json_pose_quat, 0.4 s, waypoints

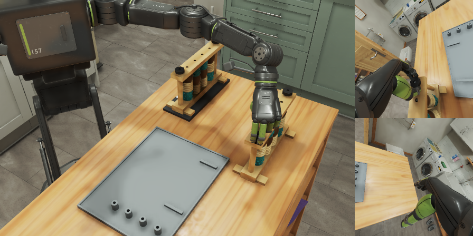R 580 -179 341, 0 0 -100, 100 0 0, 96, tips 15 -12 123, 21 106 124, 4 106 125, -13 107 122, -28 104 102. L 633 489 180, 2 0 -100, -90 43 -1, 25, tips 15 -26 124, 24 -65 125, 7 -66 125, -10 -43 56, -22 -42 51. Base. Camera 1302 26 938, -71 24 -66, 34 94 -2
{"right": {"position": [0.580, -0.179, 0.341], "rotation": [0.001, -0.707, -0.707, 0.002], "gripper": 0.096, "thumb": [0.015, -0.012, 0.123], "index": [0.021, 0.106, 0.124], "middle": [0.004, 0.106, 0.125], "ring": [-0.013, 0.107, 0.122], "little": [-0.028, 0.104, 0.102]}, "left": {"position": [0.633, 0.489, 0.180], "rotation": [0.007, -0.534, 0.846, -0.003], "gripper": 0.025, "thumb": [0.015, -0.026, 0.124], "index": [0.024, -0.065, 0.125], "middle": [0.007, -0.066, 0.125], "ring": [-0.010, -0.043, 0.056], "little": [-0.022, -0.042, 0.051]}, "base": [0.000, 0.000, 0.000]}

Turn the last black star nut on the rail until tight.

{"left": {"position": [0.633, 0.490, 0.180], "rotation": [0.005, -0.583, 0.812, -0.003], "gripper": 0.023, "thumb": [0.015, -0.025, 0.124], "index": [0.024, -0.066, 0.125], "middle": [0.007, -0.067, 0.125], "ring": [-0.010, -0.042, 0.056], "little": [-0.021, -0.042, 0.051]}}
